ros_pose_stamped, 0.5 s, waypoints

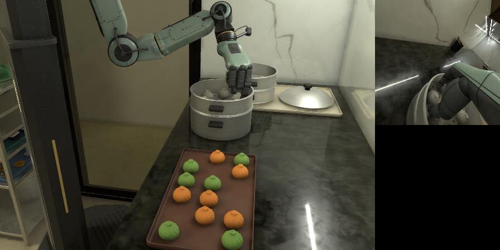R 447 -302 934, -1 -3 -100, -25 -97 3, 30, tips 19 22 149, 19 90 150, 8 52 89, -13 48 79. Base. Camera -247 -1131 1336, 46 77 -44, 86 -52 0
pose: {position: {x: 0.4470, y: -0.3018, z: 0.9343}, orientation: {x: 0.992, y: -0.127, z: -0.002, w: 0.013}}
gripper: {position: 0.0297}
thumb: {thumb_x: 0.0193, thumb_y: 0.0222, thumb_z: 0.1487}
index: {index_x: 0.0191, index_y: 0.0900, index_z: 0.1504}
middle: {middle_x: 0.0084, middle_y: 0.0520, middle_z: 0.0891}
ring: {ring_x: -0.0132, ring_y: 0.0483, ring_z: 0.0793}
base: {forward: 0.0000, left: 0.0000, turn_left: 0.000}

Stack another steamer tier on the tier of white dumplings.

pose: {position: {x: 0.4474, y: -0.3009, z: 0.9733}, orientation: {x: 0.992, y: -0.127, z: -0.003, w: 0.012}}
gripper: {position: 0.0300}
thumb: {thumb_x: 0.0195, thumb_y: 0.0223, thumb_z: 0.1488}
index: {index_x: 0.0190, index_y: 0.0898, index_z: 0.1504}
middle: {middle_x: 0.0083, middle_y: 0.0521, middle_z: 0.0895}
ring: {ring_x: -0.0132, ring_y: 0.0483, ring_z: 0.0794}
